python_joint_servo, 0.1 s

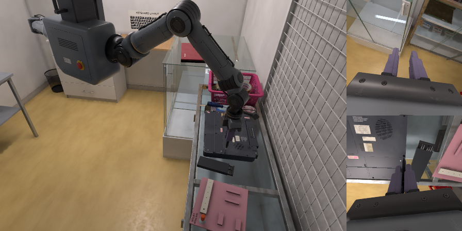R joints 7 129 -81 95 -16 33 -40, 89 -753 1092, 0 0 -100, -80 -60 0, 9. L joints 60 83 -64 123 -43 9 -105, 477 259 1164, 43 -61 -67, -82 -57 0, 26. Torso joints 545. Base. Camera -663 -917 1758, 68 42 -60, 53 -84 2
right.servo_j([0.121, 2.251, -1.420, 1.665, -0.281, 0.584, -0.704])
right.gripper.move(0.009)
left.servo_j([1.051, 1.445, -1.112, 2.140, -0.747, 0.151, -1.824])
left.gripper.move(0.026)
torso.move(0.545)
base.move(0.000, 0.000, 0.000)

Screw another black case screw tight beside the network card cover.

right.servo_j([0.122, 2.238, -1.424, 1.657, -0.278, 0.578, -0.705])
right.gripper.move(0.000)
